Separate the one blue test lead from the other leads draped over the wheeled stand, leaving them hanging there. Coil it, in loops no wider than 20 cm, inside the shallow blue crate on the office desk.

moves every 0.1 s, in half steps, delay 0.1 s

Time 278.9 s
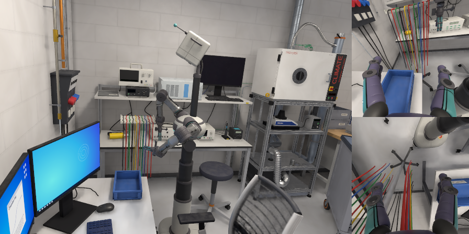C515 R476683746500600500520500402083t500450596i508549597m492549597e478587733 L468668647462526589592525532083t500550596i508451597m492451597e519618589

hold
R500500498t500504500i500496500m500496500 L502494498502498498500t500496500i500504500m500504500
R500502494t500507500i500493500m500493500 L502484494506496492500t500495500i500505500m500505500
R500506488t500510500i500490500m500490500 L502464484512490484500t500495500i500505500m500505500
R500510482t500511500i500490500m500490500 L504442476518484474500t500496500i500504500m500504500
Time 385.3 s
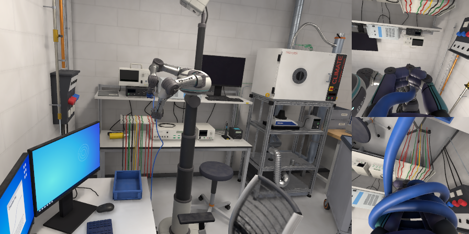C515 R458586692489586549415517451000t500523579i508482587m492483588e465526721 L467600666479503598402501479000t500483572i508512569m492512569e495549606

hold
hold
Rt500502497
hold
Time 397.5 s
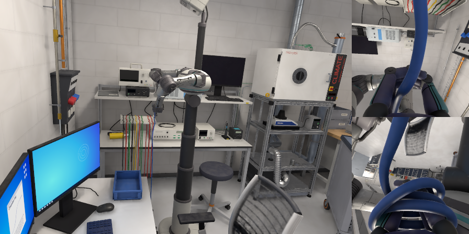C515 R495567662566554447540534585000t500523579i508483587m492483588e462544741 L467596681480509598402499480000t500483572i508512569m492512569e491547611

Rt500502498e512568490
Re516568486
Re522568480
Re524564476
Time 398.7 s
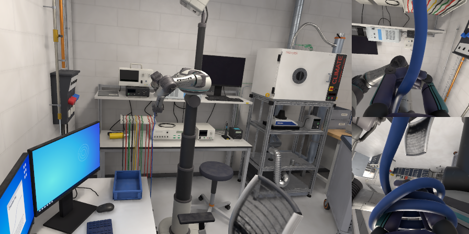C515 R495568662566554447540534585000t500523579i508483587m492483588e468568735 L468596681480509598402499480000t500483572i508512569m492512569e491547611

Rt500502498
Lt500503506i500498510m500498510
Rt500502497 Lt500505509
Li500498510m500498510
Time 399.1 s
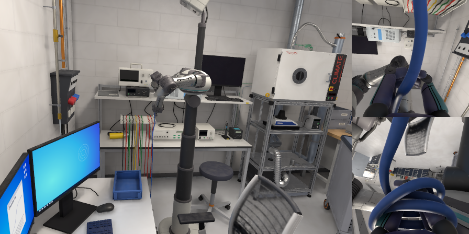C515 R495568662566554447541534585000t500523579i508483587m492483588e468568736 L468596681480509598402499480000t500484575i508512575m492512575e491547611

Lt500505507i500497509m500497509
Rt500501499
Lt500504505
Lt500504505
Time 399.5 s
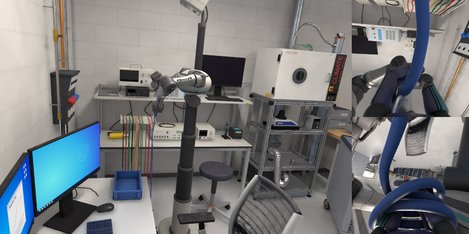C515 R495568662566554447540534585000t500523579i508483587m492483588e468568736 L468596681480509598402499480000t500485578i508513580m492513580e491547611

Rt500502498 Li500496503m500496503
Lt500504505
Rt500502497
Lt500505504
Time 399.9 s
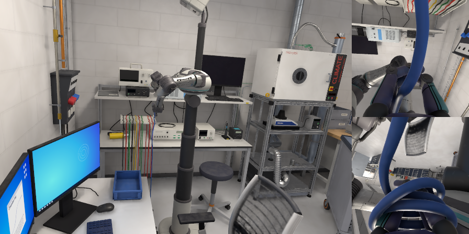C515 R495568662566554447540534585000t500523579i508482587m492483588e468568736 L468596681480509598402499480000t500485580i508513580m492513580e491547611

hold
Rt500501499
R496496498498504496500 Lt500504503
R484488494492516488500t500501498 L500500500496496498500
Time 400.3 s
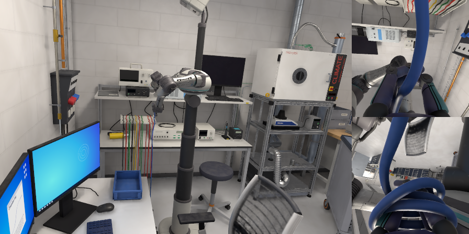C515 R495567662566553447541534585000t500523579i508482587m492483588e468568736 L468596681480509598402499480000t500486579i508512580m492512580e491547611

R468478490486532480500t500502498 L500500500494494498500
R456472490478544472500 L500500500492492498500
R450470494472550470500 L498502500490490498500
R450474500470552474500t500502497e524520548 L498502500490490498500
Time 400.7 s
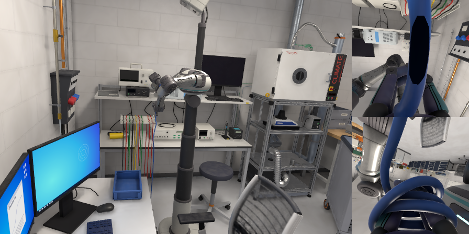C515 R487562660556534425567534566000t500523579i508482587m492483588e470571740 L467596681475514596403500475000t500485579i508512580m492512580e492546609

R456476506468548484500e520510552 L500500498490492498500t500504504
R462476512466540500500e516502550 L500502498490494498500
R470476514468532514500t500501499e516504538 L500502500492494498500t500504505
R480476512472522524500e512504524 L500502500496494498500
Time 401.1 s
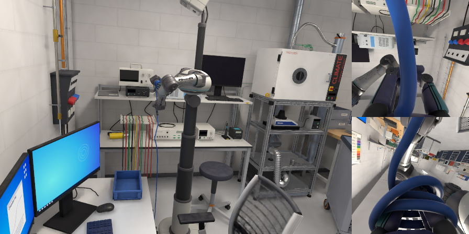C515 R476556661527507404586543527000t500524579i508482587m492483588e476574753 L467597681469522593405499469000t500485579i508512580m492512580e493545607

R486476508476514536500e502492518 L502502500498496498500
R490474508480512552500t500501498m500490489e498488514
R492474508482510564500e500494508 L500500500500498500500
R494476506482508568500e496492504 L500500500t500504503
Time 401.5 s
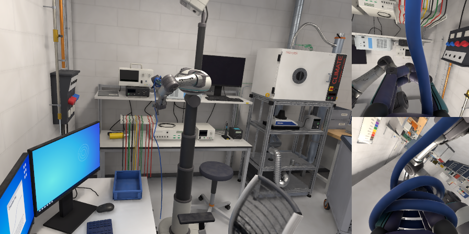C515 R473552663517498402570570511000t500524579i508482587m492483587e476573756 L467597681468524592406500467000t500485580i508512580m492512580e494545607

R496476504484506568500t500501499e492484506
R496476504486504566500e492488504 L500500500500500500500
R496476504486504568500e492486502 Lt500504503
R498478504486506568500e492484504
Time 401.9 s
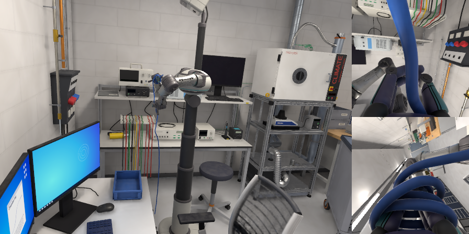C515 R472546664515494401527596498000t500524579i508482586m492483587e475571757 L467597681468524591406500467000t500485579i508512581m492512581e494545607

R498478504486506568500
R498478504488506568500 L502500500t500504504
R498476504488506568500t500501498i500491491e492484504
R498476506486506568500e494484504
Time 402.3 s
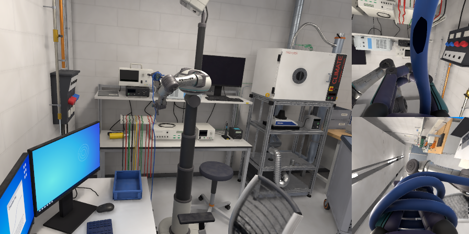C515 R471541665515491401469594487000t500524579i508482586m492482587e473568757 L467597681468524591406500467000t500485579i508512581m492512581e494545607

R496476506486508568500e494484504 Lt500505505
R496476506488508568500e494486502
R498476506488508568500t500501500e494486504 Lt500504504
R498476506486508568500e496488502
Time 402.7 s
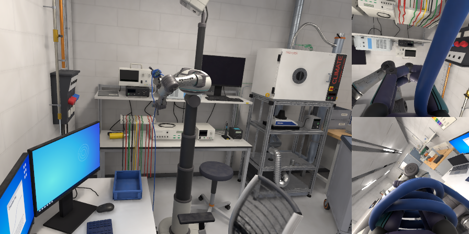C515 R470536666514489402426565482000t500524578i508481586m492482587e472565758 L467597681468524591406500467000t500486580i508512581m492512581e494545607

R498478506486508568500e496486504 Lt500504503
R498476506488510568500t500501498e496490502
R496476506488510568500t500501497e496490502 Lt500504503
R496476506486510568500e496492500 Lt500504503
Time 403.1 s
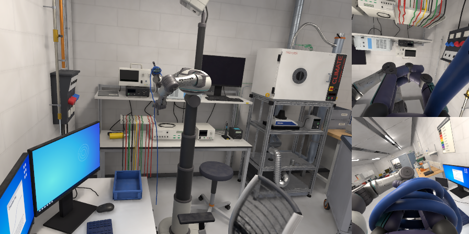C515 R470531668514486402405524483000t500524579i508481586m492482587e471563759 L467597681468524591406500467000t500485580i508512581m492512581e494545607

R498476508486510568500e496488502
R498476508488510568500t500500501e498492506
R498478508488512568500e498492502 Lt500504504
R498478508486512568500e498498496
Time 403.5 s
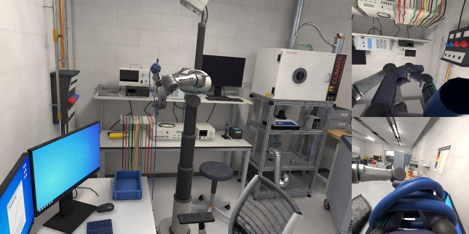C515 R469526669514484402404473491000t500524578i508481586m492482587e471560759 L467597681468524591406500467000t500485579i508512581m492512581e494545607

R498478508486512564500t500501499
R498480508490510554500t500501497 Lt500504504
R498484508492508546500
R498488508492506536500t500501498
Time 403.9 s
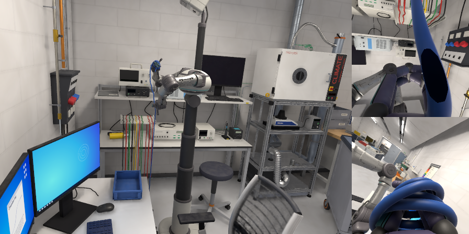C515 R468522671514481403425434502000t500524579i508480585m492482587e470561758 L467597681468524591406500467000t500485580i508512581m492512581e494545607

R498492508494506524500t500500499
R500494504 Lt500504503
hold
hold
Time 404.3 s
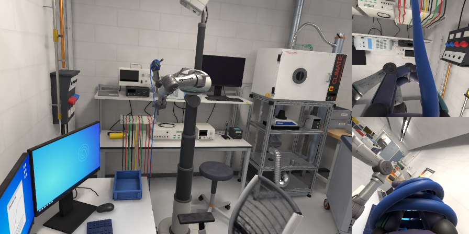C515 R468521672514479403436424507000t500524578i508480585m492481586e471562758 L467597681468524591406500467000t500485580i508512581m492512581e494545607

Ri500493493 Lt500504503
hold
hold
Lt500504504
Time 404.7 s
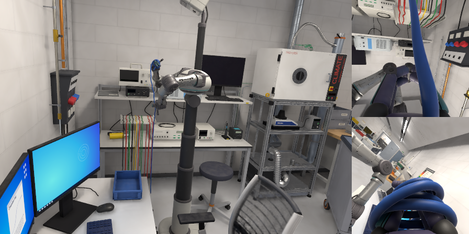C515 R468521672514479403435424507000t500524578i508480585m492481586e471562758 L467597681468524591406500467000t500486579i508512581m492512581e494545607

R502498500
hold
hold
Ri500493492 Lt500504504
